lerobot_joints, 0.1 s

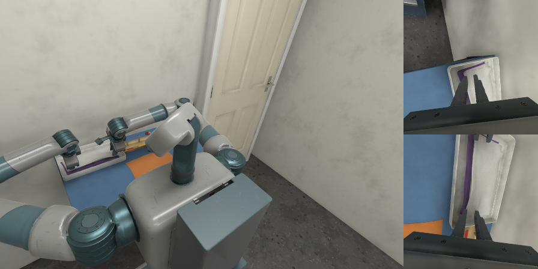R joints 92 15 -94 107 -117 87 4, 637 18 850, 47 0 -88, 88 0 47, 22. L joints 86 47 -86 121 61 -84 -15, 636 220 850, 47 0 -88, 88 1 47, 18. Torso joints 576. Base. Camera -258 259 1620, 59 -57 -57, -62 -77 14
{"right_j1.pos": 92.3, "right_j2.pos": 15.3, "right_j3.pos": -94.4, "right_j4.pos": 107.5, "right_j5.pos": -117.0, "right_j6.pos": 87.1, "right_j7.pos": 3.6, "right_grip.pos": 17, "left_j1.pos": 85.9, "left_j2.pos": 47.3, "left_j3.pos": -86.4, "left_j4.pos": 121.0, "left_j5.pos": 60.7, "left_j6.pos": -84.2, "left_j7.pos": -15.1, "left_grip.pos": 14, "t1.pos": 575.7, "forward.pos": 0.0, "left.pos": 0.0, "turn_left.pos": 0.0}

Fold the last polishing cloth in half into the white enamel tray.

{"right_j1.pos": 93.5, "right_j2.pos": 15.3, "right_j3.pos": -92.2, "right_j4.pos": 105.3, "right_j5.pos": -111.0, "right_j6.pos": 87.8, "right_j7.pos": 0.6, "right_grip.pos": 17, "left_j1.pos": 88.0, "left_j2.pos": 46.5, "left_j3.pos": -85.3, "left_j4.pos": 118.7, "left_j5.pos": 67.2, "left_j6.pos": -86.2, "left_j7.pos": -17.4, "left_grip.pos": 18, "t1.pos": 575.7, "forward.pos": 0.0, "left.pos": 0.1, "turn_left.pos": 0.0}
